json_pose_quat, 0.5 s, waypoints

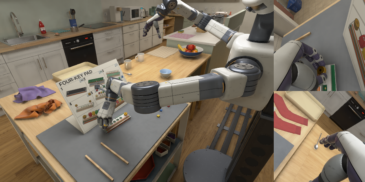R 617 -108 401, 0 0 -100, 100 0 0, 96, tips 15 -12 123, 21 106 124, 4 106 125, -13 107 122, -28 104 102. L 591 426 48, 0 0 -100, 18 -98 0, 13, tips 16 -34 123, 23 -62 125, 6 -63 124, -10 -40 63, -22 -39 57. Base. Camera 99 828 633, 49 -70 -53, -83 -56 -3
{"right": {"position": [0.617, -0.108, 0.401], "rotation": [0.000, -0.707, -0.707, 0.000], "gripper": 0.096, "thumb": [0.015, -0.012, 0.123], "index": [0.021, 0.106, 0.124], "middle": [0.004, 0.106, 0.125], "ring": [-0.013, 0.107, 0.122], "little": [-0.028, 0.104, 0.102]}, "left": {"position": [0.591, 0.426, 0.048], "rotation": [0.002, -0.996, -0.088, -0.001], "gripper": 0.013, "thumb": [0.016, -0.034, 0.123], "index": [0.023, -0.062, 0.125], "middle": [0.006, -0.063, 0.124], "ring": [-0.010, -0.040, 0.063], "little": [-0.022, -0.039, 0.057]}, "base": [0.000, 0.000, 0.000]}

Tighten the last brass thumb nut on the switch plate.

{"right": {"position": [0.616, -0.108, 0.402]}, "left": {"position": [0.588, 0.427, 0.047], "rotation": [0.001, -0.938, 0.346, -0.001], "gripper": 0.000, "thumb": [0.019, -0.066, 0.107], "index": [0.021, -0.044, 0.118], "middle": [0.005, -0.047, 0.117], "ring": [-0.010, -0.042, 0.058], "little": [-0.021, -0.041, 0.054]}}
